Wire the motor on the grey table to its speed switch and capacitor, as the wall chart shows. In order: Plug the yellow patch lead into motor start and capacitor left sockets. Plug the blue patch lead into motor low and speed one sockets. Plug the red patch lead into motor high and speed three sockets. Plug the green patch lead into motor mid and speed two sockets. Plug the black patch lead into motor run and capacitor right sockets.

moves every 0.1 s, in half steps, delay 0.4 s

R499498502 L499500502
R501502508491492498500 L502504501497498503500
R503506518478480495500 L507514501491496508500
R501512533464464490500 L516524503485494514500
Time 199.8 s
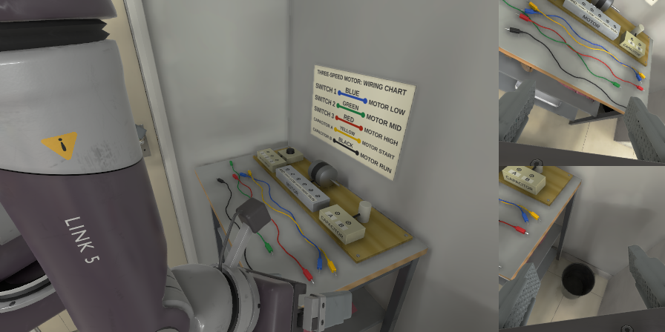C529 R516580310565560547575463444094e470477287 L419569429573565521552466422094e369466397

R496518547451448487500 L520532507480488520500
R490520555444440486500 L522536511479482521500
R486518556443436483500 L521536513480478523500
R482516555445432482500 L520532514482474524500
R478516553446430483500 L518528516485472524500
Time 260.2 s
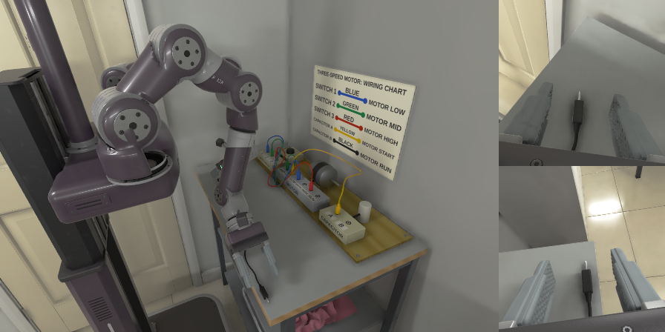C529 R501638359535561429410500456060e491536409 L459638494445563555571500570060e481534461

R498506499 L499506502
R498514499498502499500 L499514504501498498500
R498524499498506499500 L497524503501494498500
R498530499500506500500 L497530501
R498532499500504500500 L498532499498496499500
R497530501 L498530499
R497522501501502498500 L498522499
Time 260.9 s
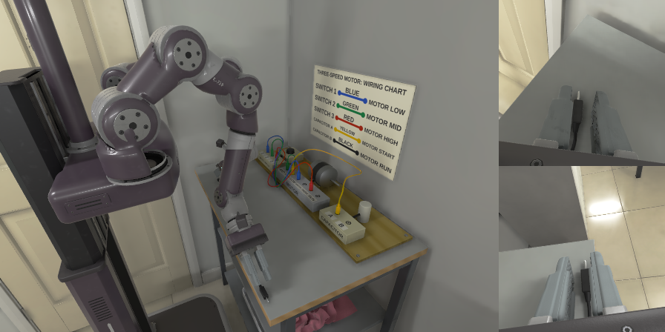C529 R501640359535560428410500456020e492538409 L459640495445563555571500571023e481535462

R498514499 L498514499
R498506499 L498508499
hold
hold
R498502499502500501480 L498502499501500498477
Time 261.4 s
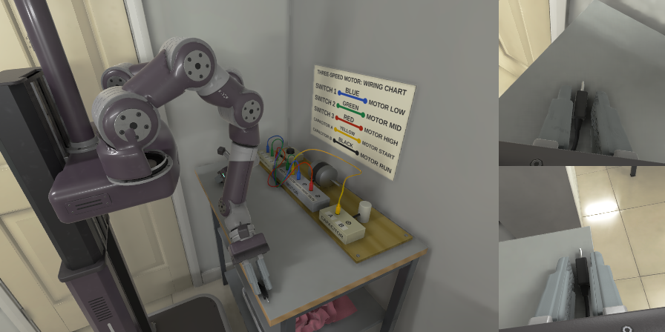C529 R501648359533559426408500460020e492546409 L459648495443563553568500573023e481543463

L498498499
hold
L499498502
hold
hold
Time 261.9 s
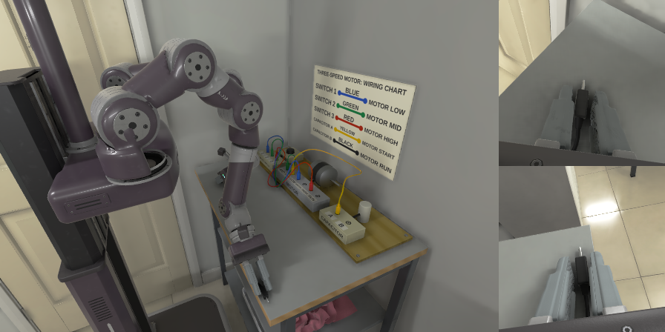C529 R500649359532559426408500460014e492547409 L458648495443563553568500573011e481544463

R502500501
hold
hold
R501480503504500501500 L500478494498500499500
R502460505508504501500 L505458485495500496500
R501450504517518500500 L514444467488490485500
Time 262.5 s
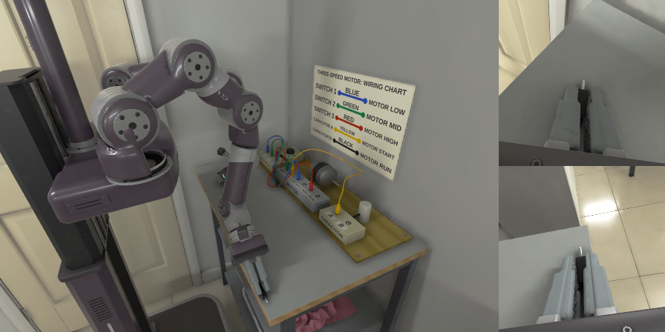C529 R500649359532559426408500460011e492546409 L459648495444563553568500573011e481543463

R500450506527530497500 L522438449481478476500
R506450508532534494500 L534442434477476469500
R514452514534534493500 L543448426475476464500
R521456518535534491500 L551456421473478461500
R527458520536532487500 L558462421475482462500
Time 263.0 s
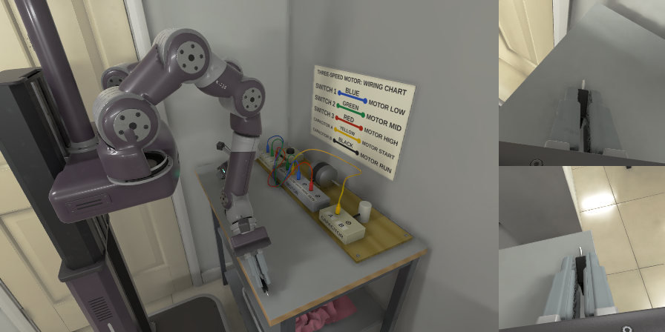C529 R501642360528565429406503466011e493536407 L461641491446569549567499575011e481533462

R534460525539530486500 L564466421478484460500
R541464529539528486500 L568470422478486460500
R548468532539526486500 L572474423478486460500
R555470536541524485500 L577478427480486459500
R562474541542522483500 L581480431482486460500
